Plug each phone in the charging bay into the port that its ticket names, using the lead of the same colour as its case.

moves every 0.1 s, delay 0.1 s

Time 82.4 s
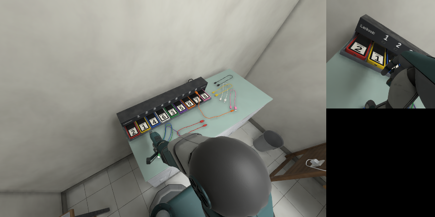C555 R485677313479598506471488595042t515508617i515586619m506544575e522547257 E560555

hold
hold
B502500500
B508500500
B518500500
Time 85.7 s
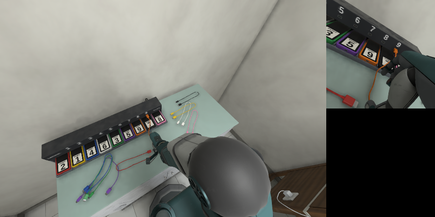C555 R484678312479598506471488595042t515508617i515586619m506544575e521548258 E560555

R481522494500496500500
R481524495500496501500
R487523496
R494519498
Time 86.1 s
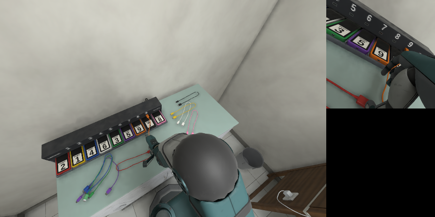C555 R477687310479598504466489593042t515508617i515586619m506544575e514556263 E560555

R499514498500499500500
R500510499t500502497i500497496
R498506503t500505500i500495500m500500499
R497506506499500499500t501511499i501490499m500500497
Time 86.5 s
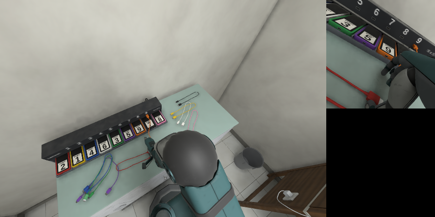C555 R476692310479598504465489593039t515509616i515583617m506544575e512559265 E560555

R497507507498500498500t501517497i502484497
R496509509498500499500t501518497i502485496m500500497
R496509509498501499500t500513497i501490496m500500497
R497507507498500499500t500505499i500497498m500500497
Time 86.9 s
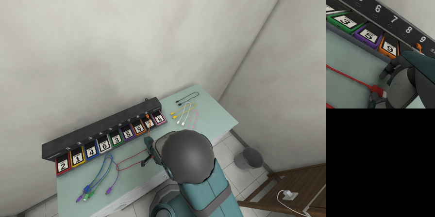C555 R474694313481598501465492593014t517526612i517567614m506544571e511561267 E560555

R500506503498500499500t499488494i499510494m500500504
R501504500i499509495
R502503498499500499500t499486496
R502501497499500499500t500498499i500499499
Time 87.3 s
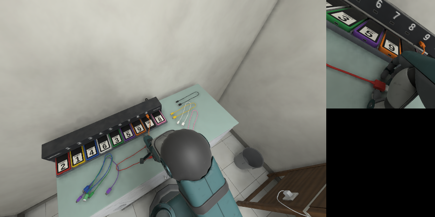C555 R474696313482598498465495594024t517519606i516573608m506544574e511561267 E560555

R502501496t500503500i501494499m500500499
R501501497499500500500t500508498i502490497m500500497
R501501498498500499500t500512498i502488496
R501501498t501512497i502489496m500500497
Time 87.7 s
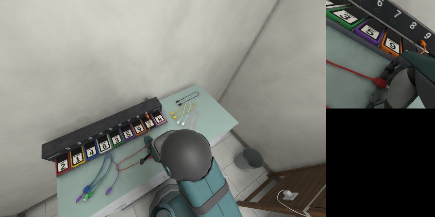C555 R475696312483598497465497594017t517523605i518566606m506544572e511561267 E560555

R501500497499500499500t501511497i501491497m500500497
R501500497499500499500t500494503i499504504m500500503
R501500497t500498501i500500502m500500503
R501501497499500500500t500504499i501494499m501500500
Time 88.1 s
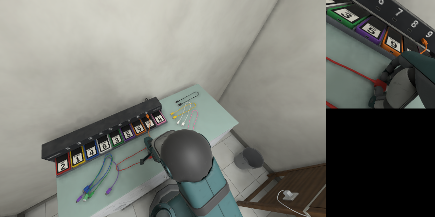C555 R475696311484599495465499594009t517529605i518561606m506543572e511561266 E560555

Rt501513495i502486493m500500497
Rt501512495i502488494m500500497
Rt501510497i502489496m500500497
R500500500501498499500t501507497i502491497m500500497
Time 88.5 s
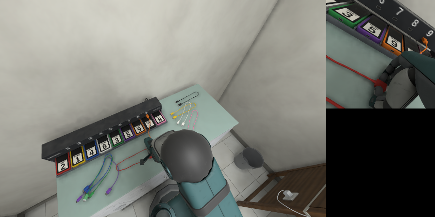C555 R475696311484599494465500594005t518531605i518559606m506543569e511561266 E560555

R500500500504489493500t500504498i501493498m500500497
R499501501507479486500t500501498i501495498m500500497
R498501501510474483500t499500499i500496499m500500497
R498500500512472484500t498499500i500497499m500501498
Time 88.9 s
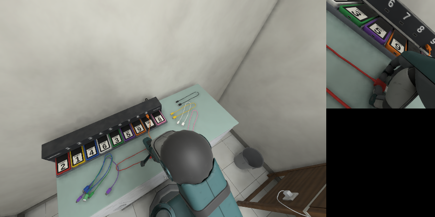C555 R476696311498600500447499585005t518532606i519559607m506544565e511560265 E560555

R499500499513473485500t499499500i500498499m500501500
R499501499514474486500t499499500m500500503
R499501498516475488500t499499500i500499500m500500504
R499501498517477489500m500500504
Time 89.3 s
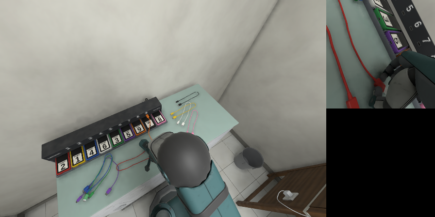C555 R476696312515596522418500558006t517530606i518558607m506544566e509560264 E560555

R500501499518479491500t500499500m500500503
R500501499518481492500m500500503
R500501499519483493500
R500501499519485494500i500500501m500500502
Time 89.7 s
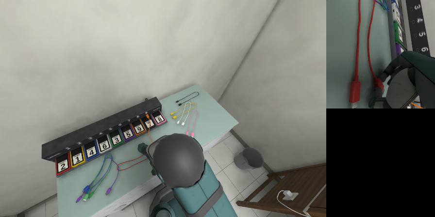C555 R475695313516584551405500531007t517529606i518558607m506544570e506563265 E560555

R500501499519487496500
R501501499518489497500m500500502
R501501499512494498500
hold
